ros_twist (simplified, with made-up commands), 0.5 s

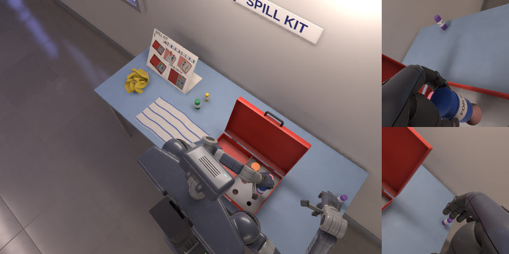R 405 -357 1231, 0 0 -100, 97 26 0, 70, tips 15 4 124, 21 89 126, 4 89 125, -12 90 122, -28 92 108. L 377 -139 965, 0 0 -100, -79 62 0, 40, tips 15 -18 124, 23 -74 125, 7 -73 125, -10 -43 56, -22 -42 50. Base. Camera -109 -189 2393, 27 37 -89, 76 -65 -4

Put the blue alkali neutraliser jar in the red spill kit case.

right_twist: {linear: {x: 0.000, y: 0.000, z: 0.000}, angular: {x: 0.00, y: 0.00, z: 0.00}}
right_gripper: {position: 0.070}
right_thumb: {thumb_x: 0.000, thumb_y: 0.000, thumb_z: 0.000}
right_index: {index_x: 0.000, index_y: 0.000, index_z: 0.000}
right_middle: {middle_x: 0.000, middle_y: 0.000, middle_z: 0.000}
right_ring: {ring_x: 0.000, ring_y: 0.000, ring_z: 0.000}
right_little: {little_x: 0.000, little_y: 0.000, little_z: 0.000}
left_twist: {linear: {x: 0.002, y: 0.001, z: -0.098}, angular: {x: 0.00, y: 0.00, z: 0.00}}
left_gripper: {position: 0.025}
left_thumb: {thumb_x: 0.000, thumb_y: 0.000, thumb_z: 0.000}
left_index: {index_x: 0.000, index_y: 0.000, index_z: 0.000}
left_middle: {middle_x: 0.000, middle_y: 0.000, middle_z: 0.000}
left_ring: {ring_x: 0.000, ring_y: 0.000, ring_z: 0.000}
left_little: {little_x: 0.000, little_y: 0.000, little_z: 0.000}
cmd_vel: {linear: {x: 0.000, y: 0.000}, angular: {z: 0.000}}
